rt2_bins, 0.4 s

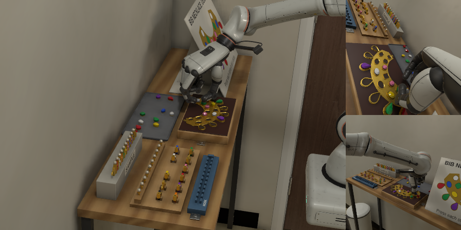R 547 -39 891, 8 7 -99, 76 64 11, 4, tips 25 49 154, 25 87 157, 9 61 105, -14 57 94, -30 56 84. Base. Camera 338 1573 1685, 16 -87 -46, -98 -19 4

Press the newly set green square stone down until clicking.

0 158 134 145 122 154 79 238 128 129 127 128 128 128 128 128 128 128 128 128 128 128 128 128 128 128
